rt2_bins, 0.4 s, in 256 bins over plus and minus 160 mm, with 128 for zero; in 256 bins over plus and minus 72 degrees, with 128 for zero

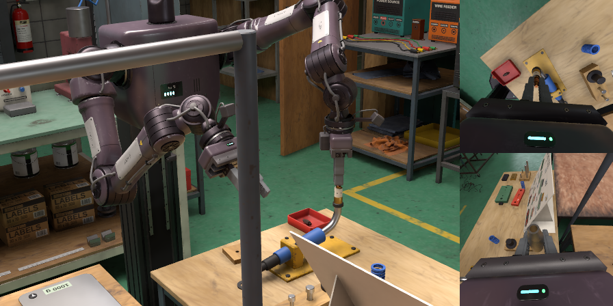R 657 -160 276, 80 9 -59, 10 -99 0, 25. L 555 163 186, 0 0 -100, 78 -63 0, 10. Base. Camera 1532 -836 756, -77 54 -34, 59 81 -4

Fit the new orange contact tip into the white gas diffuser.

0 128 128 128 128 128 128 255 128 128 128 128 128 47 255 128 128 128
